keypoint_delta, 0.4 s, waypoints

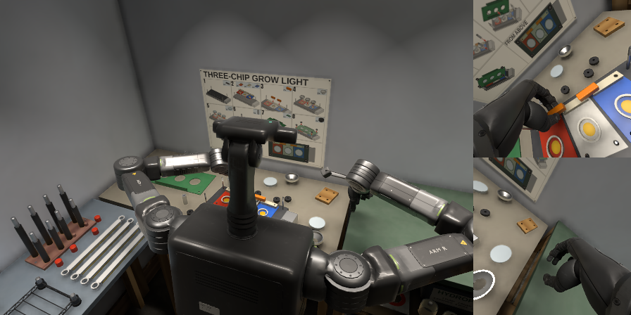R 337 743 821, 0 100 0, 42 0 91, 26, tips 14 26 124, 23 67 125, 6 67 125, -10 41 66, -22 39 60. L -39 824 1041, 0 100 0, -55 0 -83, 9, tips 15 -33 124, 22 -57 125, 5 -57 125, -10 -43 56, -22 -42 51. Base. Camera 896, -4 54 84, 100 7 0

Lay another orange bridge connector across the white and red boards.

R500500500502500504498500496t500500500i500501500m501500500r500500499l500500500 L500509499504500508494500493t504474489i498514494m500512494r500500500l500500500 B500500500
